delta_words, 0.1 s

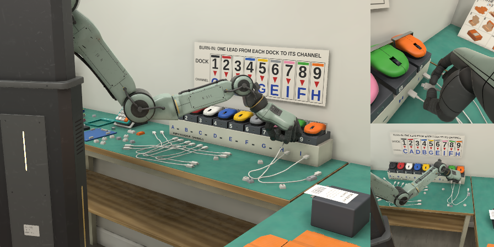R 344 468 1602, 19 93 31, 88 -2 -47, 0, tips 23 42 128, 27 69 131, 8 53 76, -14 50 68. Base. Camera 552, 0 24 97, 100 0 0

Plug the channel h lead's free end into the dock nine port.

R right 28 up 1 near 19 tipnear 1 cw 9 tipright 1t502520489i502481487m500501500r500502499
